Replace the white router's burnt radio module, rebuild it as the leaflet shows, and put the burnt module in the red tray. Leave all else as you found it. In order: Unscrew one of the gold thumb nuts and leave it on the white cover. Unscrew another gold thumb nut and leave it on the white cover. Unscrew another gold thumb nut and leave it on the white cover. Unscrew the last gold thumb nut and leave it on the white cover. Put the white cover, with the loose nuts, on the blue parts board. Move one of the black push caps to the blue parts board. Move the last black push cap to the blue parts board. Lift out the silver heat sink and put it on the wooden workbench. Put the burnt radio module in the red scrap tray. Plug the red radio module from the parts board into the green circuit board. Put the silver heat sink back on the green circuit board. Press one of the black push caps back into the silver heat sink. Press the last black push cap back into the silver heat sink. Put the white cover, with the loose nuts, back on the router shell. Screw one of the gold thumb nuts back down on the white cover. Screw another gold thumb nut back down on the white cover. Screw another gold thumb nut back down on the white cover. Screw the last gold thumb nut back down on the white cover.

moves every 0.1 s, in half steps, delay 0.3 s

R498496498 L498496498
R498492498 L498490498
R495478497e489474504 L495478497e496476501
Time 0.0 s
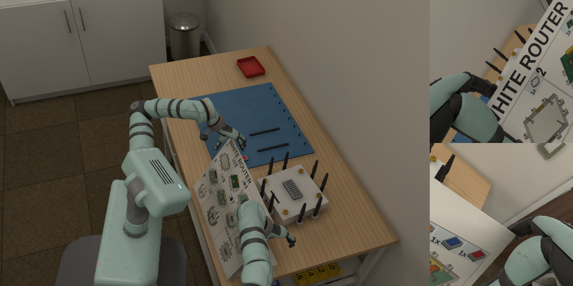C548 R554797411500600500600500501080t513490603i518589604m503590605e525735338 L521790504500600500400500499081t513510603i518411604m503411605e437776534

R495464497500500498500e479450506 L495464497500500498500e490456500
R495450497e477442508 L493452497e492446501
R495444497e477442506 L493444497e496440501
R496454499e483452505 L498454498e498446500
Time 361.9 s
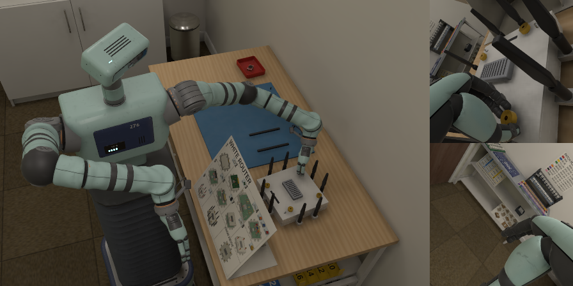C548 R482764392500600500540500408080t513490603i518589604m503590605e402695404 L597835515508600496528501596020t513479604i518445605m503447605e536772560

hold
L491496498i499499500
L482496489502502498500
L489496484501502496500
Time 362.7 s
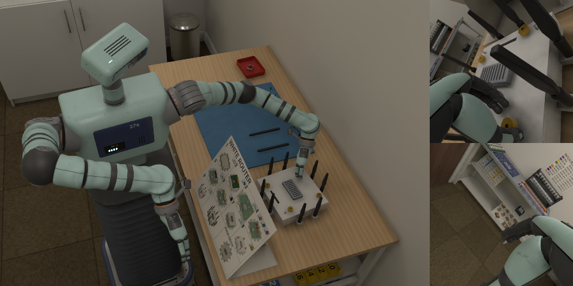C548 R482764392500600500540500408080t513490603i518589604m503590605e402695404 L596835512510599497529500596033t515486605i517440605m503440605e536772560

L510496521t499494500
L502496532t500498500
L491496530t500501500
L480496524
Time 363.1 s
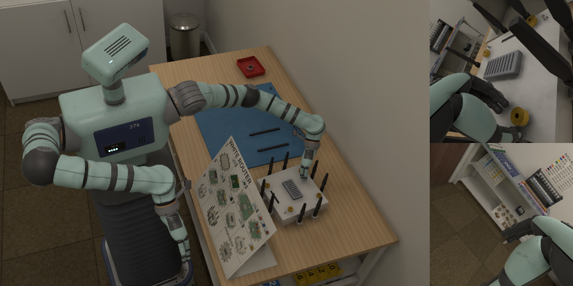C548 R483765392500600500540500408080t513490603i518589604m503590605e402695404 L600835513510599497529500596028t513481605i517440605m503440605e539772556

L469496518
L465496517i501503500
L468498522i501503500
L478498512m501505499
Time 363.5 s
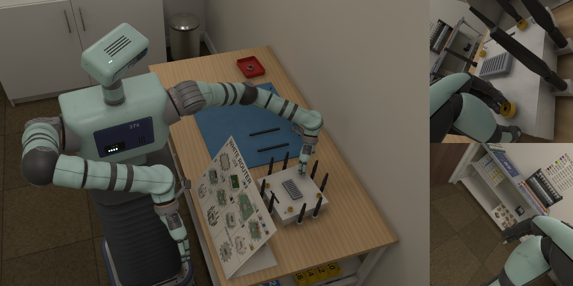C548 R482764392500600500540500408080t513490603i518589604m503590605e402695404 L596835518510599497529500596032t512482605i517438605m503436606e535772561

L494498489e506494497
L502496469m500505499e515496485
L505496460m500502499
L512496465m500499500
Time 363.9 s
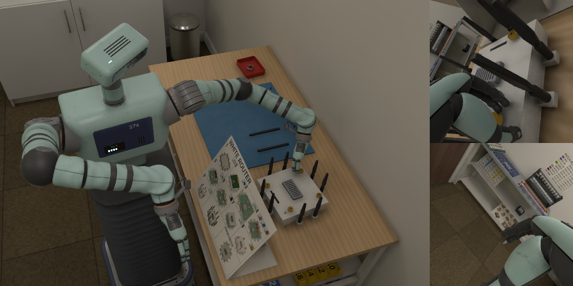C548 R482764392500600500540500408080t513490603i518589604m503590605e402695404 L593835518510599497529500596029t512482605i518440605m504440605e533771565

L522496477
L524494487
L521494490t498495499
L514496501t498494499
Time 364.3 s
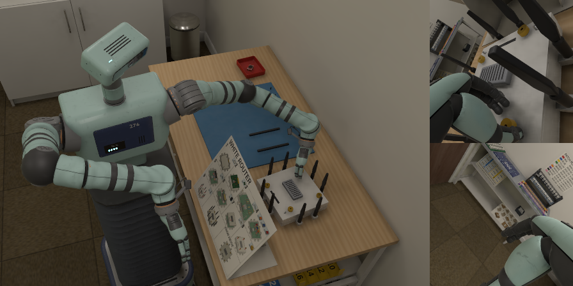C548 R482764392500600500540500408080t513490603i518589604m503590605e402695404 L596835512510600497529500596033t515486605i518440605m504440605e537771560

L510496521t499495499
L502496532t500499500
L492496532
L480496524
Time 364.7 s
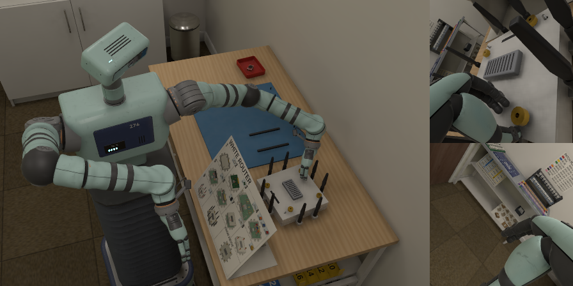C548 R483764392500600500540500408080t513490603i518589604m503590605e402695404 L600835513509600497529500596029t512481604i518440605m504440605e539772556

L468496516
L463498519t500501500
L468498524i499504499
L478498512i499501500m500505499
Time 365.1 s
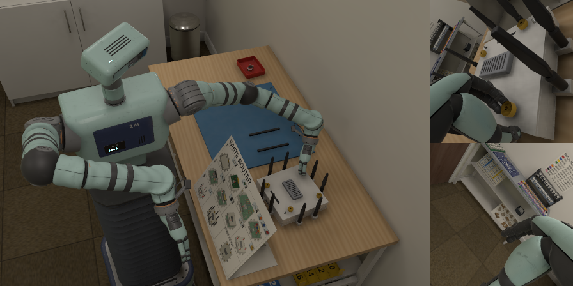C548 R482764392500600500540500408080t513490603i518589604m503590605e402695404 L597835517510599497529500596031t512481604i518437606m503438606e536771561

L492498487m500507499
L502496467i500499500m500506499
L505496460m500502499
L510496468m500499500
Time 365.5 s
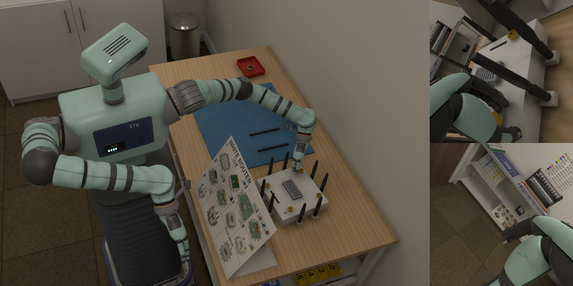C548 R482764392500600500540500408080t513490603i518589604m503590605e402695404 L593835519510599497529500596030t512482604i517440605m503439605e533771565

L523496479
L526494487
L521494490t498496500
L514496501t499494500
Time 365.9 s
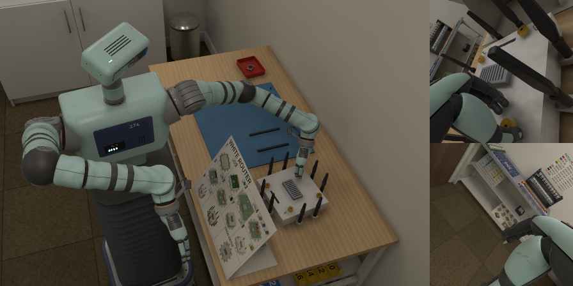C548 R482764392500600500540500408080t513490603i518589604m503590605e402695404 L596835512510600497529500596033t514486605i517440605m503440605e536772560

L508496521t500496500
L502496532t500499500
L491496530
L480496524t500501500
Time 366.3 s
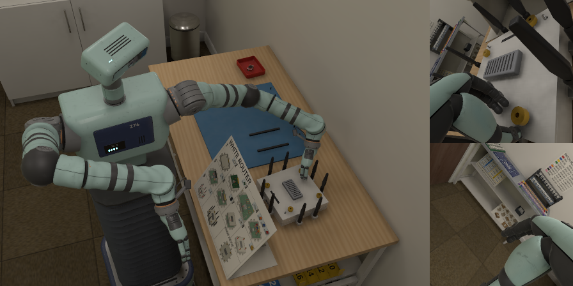C548 R483764392500600500540500408080t513490603i518589604m503590605e402695404 L600835513510599497529500596029t513481605i517440605m503440605e539772556

L469496518
L465496517i501504500
L468498522
L478498514m501505499
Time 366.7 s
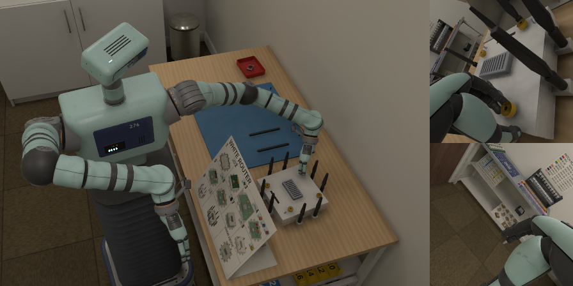C548 R482764392500600500540500408080t513490603i518589604m503590605e402695404 L597835518510599497529500596032t512481605i517437606m503438606e536771561

L492498489
L502498467m500506499
L505496460i499499500m500503499e519498482
L510496466m499500500
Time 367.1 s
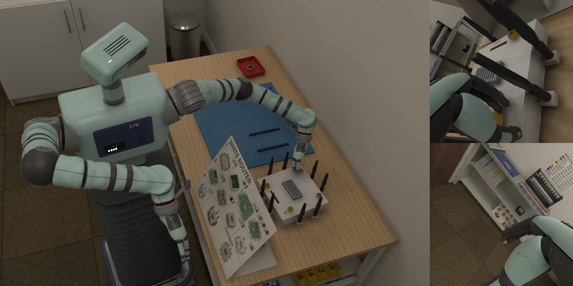C548 R482764392500600500540500408080t513490603i518589604m503590605e402695404 L593835519510599497529500596030t512482605i518440606m504439606e533771564

L522496477m500498500
L526494487
L521494490t498495499
L514496501t498494499
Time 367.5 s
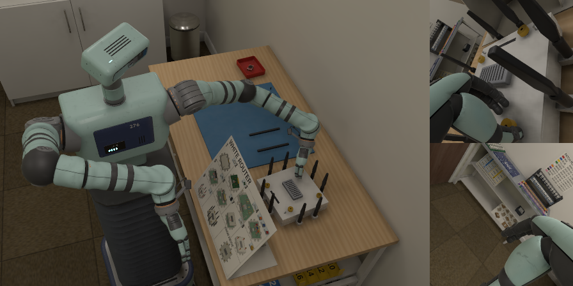C548 R482764392500600500540500408080t513490603i518589604m503590605e402695404 L596835512510600497529500596033t515486605i517439606m503441605e537771560

L510496521
L500496533t500499500
L492496532
L480496524
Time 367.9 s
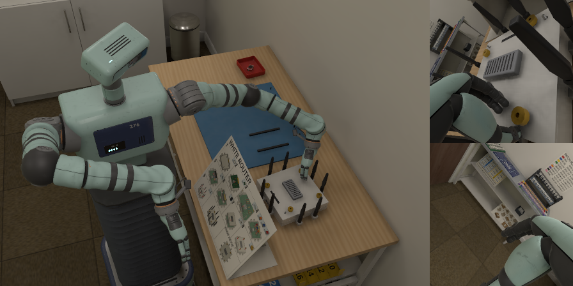C548 R483764392500600500540500408080t513490603i518589604m503590605e402695404 L600835513509600497529500596029t512481604i517439606m504439605e539771556

L468496516t500501500
L465496517i501504499
L468498524i501504499
L478498514i500501500m500505499
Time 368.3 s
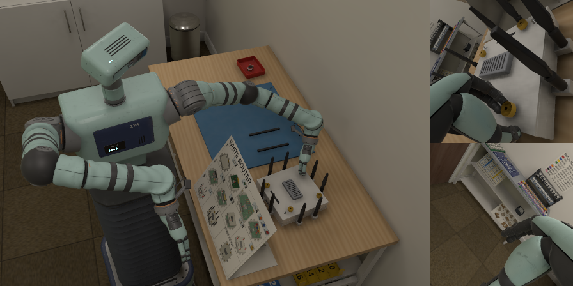C548 R482764392500600500540500408080t513490603i518589604m503590605e402695404 L597835517510599497529500596031t512481604i517437606m503438605e536771561

L492498489
L502498467m500506499
L505496460
L512496465m501500500
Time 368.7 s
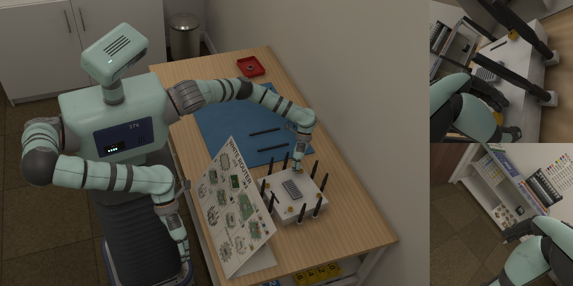C548 R482764392500600500540500408080t513490603i518589604m503590605e402695404 L593835519510599497529500596030t512482604i518440605m503439605e533770565

L522496477m500498500
L524494487
L521494490t498495500
L507496503t499494500
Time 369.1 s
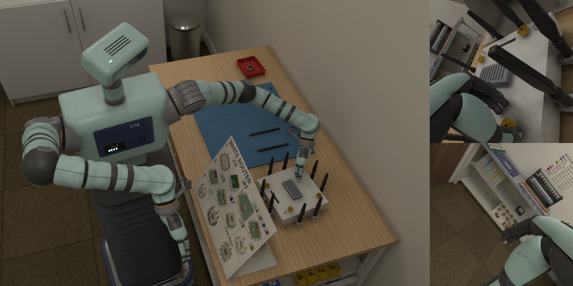C548 R483764392500600500540500408080t513490603i518589604m503590605e402695404 L596835512510600497529500596033t514486605i517440605m504441605e537771560

L486496525
L479496530t500499500
L485496517
L493496505t500501500
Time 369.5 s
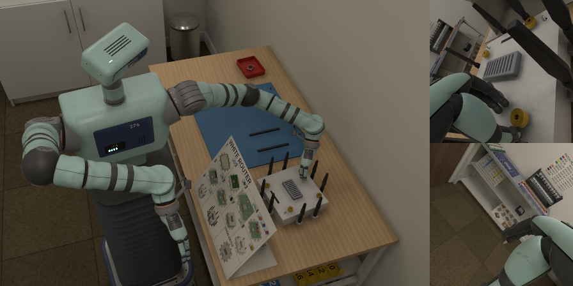C548 R483765392500600500540500408080t513490603i518589604m503590605e402695404 L598835513510599497529500596029t512481605i517440605m503440605e537771559

hold
hold
hold
L488496490
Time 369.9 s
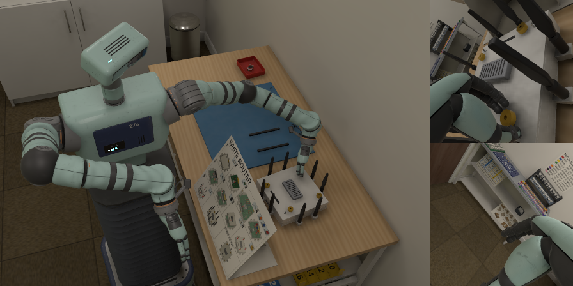C548 R482764392500600500540500408080t513490603i518589604m503590605e402695404 L597835515510599497529500596029t512481605i517440605m503440605e536771561

L480496481
L497496482
L520496486t501498499
L526496487t499496499
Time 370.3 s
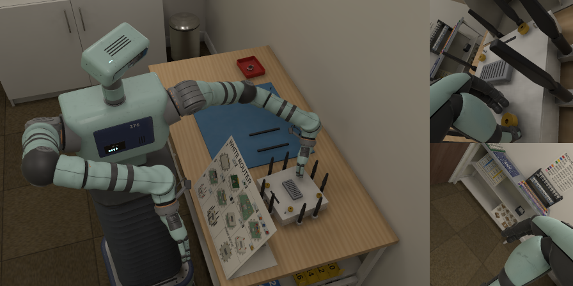C548 R483764392500600500540500408080t513490603i518589604m503590605e402695404 L595835513510599497529500596032t512484605i517440605m503440605e535771561

L521496492t499494499
L512496510t499494499
L506496529t500497500
L496496533t499500500
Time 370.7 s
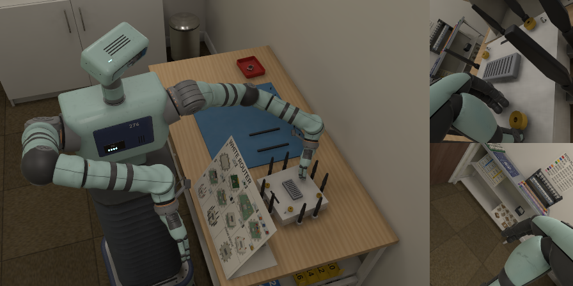C548 R483764392500600500540500408080t513490603i518589604m503590605e402695404 L599835511509600497529500596031t513483604i517440605m503440605e539772556

L487496529t500501500
L475494519
L464496515e480490532
L465498521i501504499
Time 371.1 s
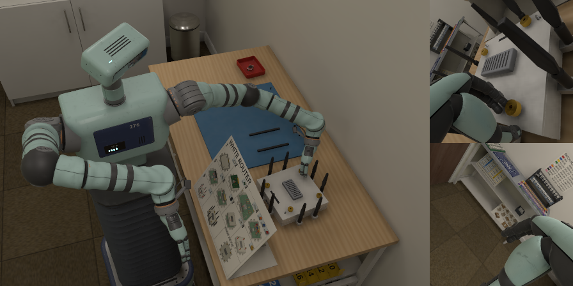C548 R482764392500600500540500408080t513490603i518589604m503590605e402695404 L600835516510599497529500596030t513481604i517438606m503440605e538771558

L472498522
L486498501m501506499
L499498476i500499500
L505496462m500504499
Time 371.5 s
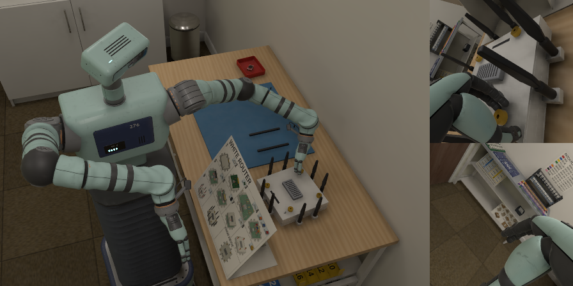C548 R482764392500600500540500408080t513490603i518589604m503590605e402695404 L593835520510599497529500596031t513481604i518440605m503435606e533770565

L507496462m500501500
L515496473m500499500
L523496483
L524494489
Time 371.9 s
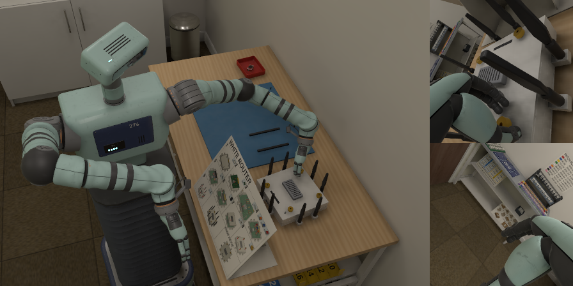C548 R483764392500600500540500408080t513490603i518589604m503590605e402695404 L594835513510599497529500596029t513482604i518440605m504441605e535771562

L517496495t497494500
L512496510t498494500
L506496529t499497500
L496496533t501500500
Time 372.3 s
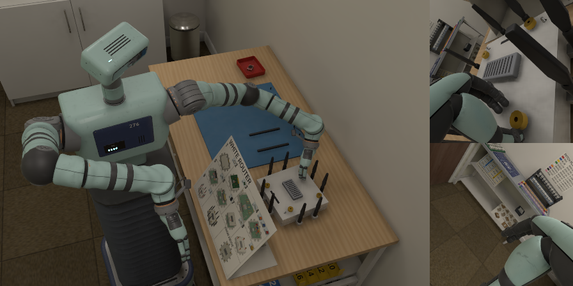C548 R483764392500600500540500408080t513490603i518589604m503590605e402695404 L599835511509600497529500596031t513483604i518439605m504440605e539771556

L487496527t501501500
L475496519
L465496517i500502500
L465496521
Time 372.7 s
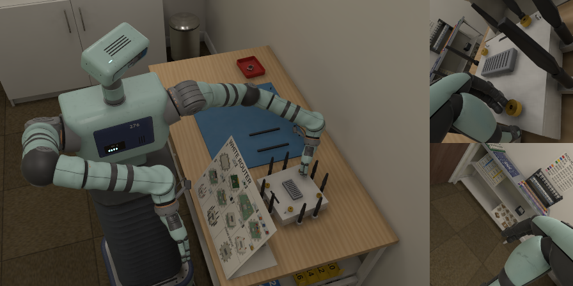C548 R482764392500600500540500408080t513490603i518589604m503590605e402695404 L600835516510599497529500596030t513481604i518438605m504440605e538771558

L472498522m500503500
L486498501
L498498476m500506499
L505496462m500504499
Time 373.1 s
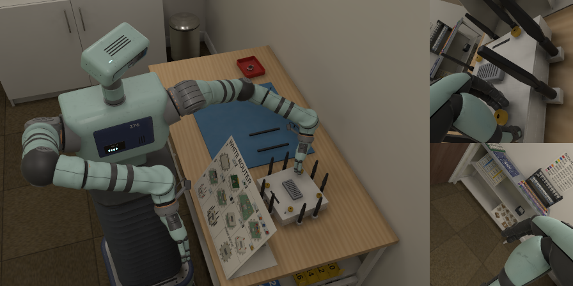C548 R482764392500600500540500408080t513490603i518589604m503590605e402695404 L593835520510599497529500596031t513481604i518440605m504437606e533770565

L507496462m500501500
L515496473m500499500
L523496483
L524494489
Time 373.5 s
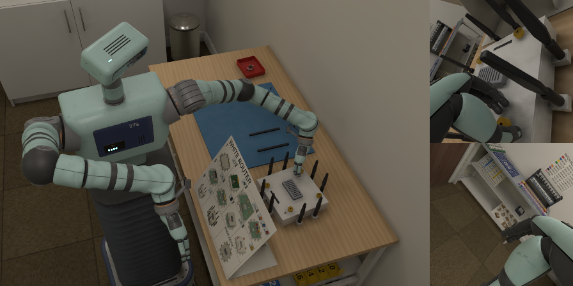C548 R483764392500600500540500408080t513490603i518589604m503590605e402695404 L594835513510599497529500596029t513482605i518440605m504441605e535771562

L519496494t497494499
L512496510t498494499
L506496529t499497500
L496496533t500500501
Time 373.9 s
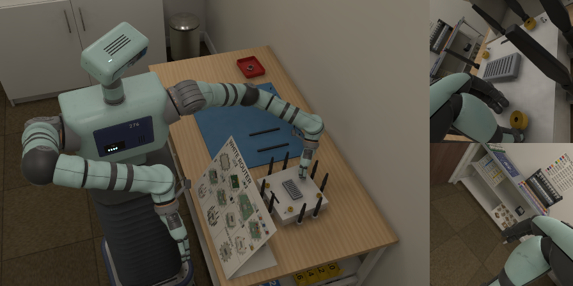C548 R482764392500600500540500408080t513490603i518589604m503590605e402695404 L600835511509600497529500596031t513483605i518440605m504440605e539772556

L487496527t500501500
L473496521
L465496517e482492532
L465496521e483492530
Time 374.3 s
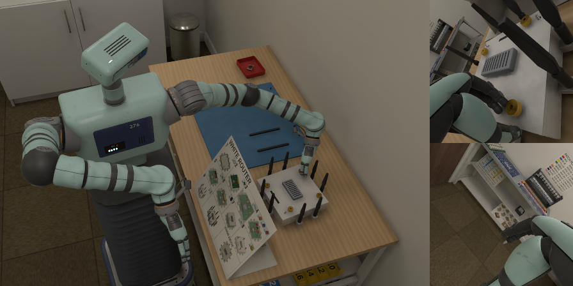C548 R482764392500600500540500408080t513490603i518589604m503590605e402695404 L599835517510599497529500596030t512481605i518437606m504440605e538771558

L472498522e482494524
L484498501m500506499
L498498476m500507499
L505498462
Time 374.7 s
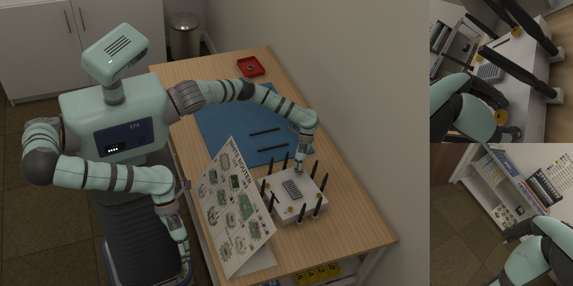C548 R482764392500600500540500408080t513490603i518589604m503590605e402695404 L593835520510599497529500596031t512482604i518440605m503436606e533769565

L507496462m500501500
L515496473m500499500
L525494483500500500500m500498500
L524494489
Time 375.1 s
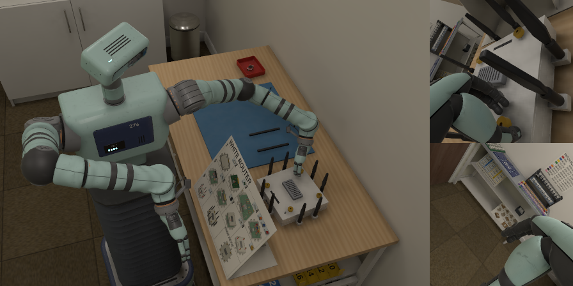C548 R483764392500600500540500408080t513490603i518589604m503590605e402695404 L594835513510599497529500596029t512482604i518440605m503441605e535770562

L515496495t499494500
L494496513t500495500
L479496530t500498500
L482496526t501500500
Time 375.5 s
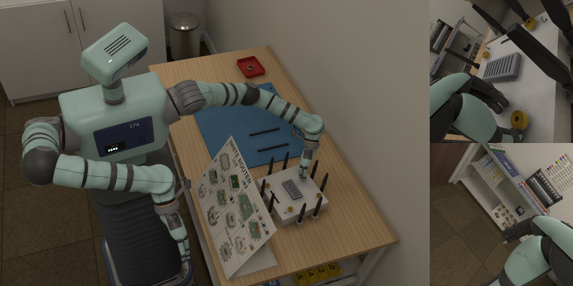C548 R483764392500600500540500408080t513490603i518589604m503590605e402695404 L599835511509600497529500596031t512483604i518440605m503440605e539771557

Lt500501500
Lt500501500
L498496500
hold
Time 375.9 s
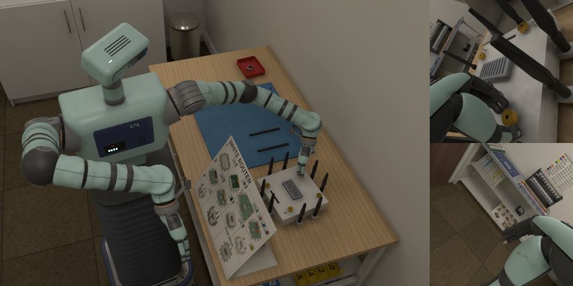C548 R482764392500600500540500408080t513490603i518589604m503590605e402695404 L597835515510599497529500596029t513481605i518440605m503440605e537770560

hold
L496496501500496500500
L496496501500490500500
L496496501500482500500
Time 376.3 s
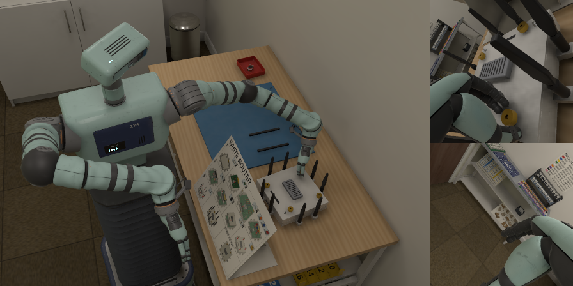C548 R483764392500600500540500408080t513490603i518589604m503590605e402695404 L597835515509600497529500596030t513482605i518440605m503440605e537770560

L498498500500474500500
L498498498500470500500
L496498499500468498500
L496498501500466498500
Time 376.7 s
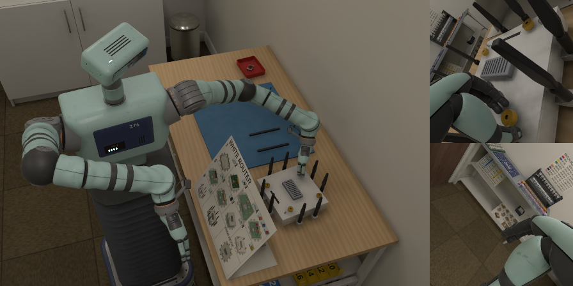C548 R482764392500600500540500408080t513490603i518589604m503590605e402695404 L597835515510600499513500599030t513482605i518440605m503440605e535770563

L496496501500468500500
L498496500498470500500
L498498500498472500500
L498498500500478500500
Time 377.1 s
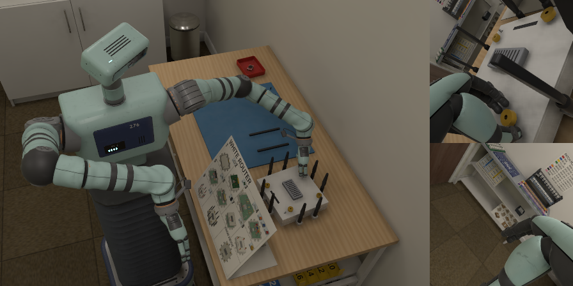C548 R482764392500600500540500408080t513490603i518589604m503590605e402695404 L597835515510600502492499600030t513482605i518440605m503440605e531769568

L496496499500486498500
L496496501
hold
L498496500500500500500
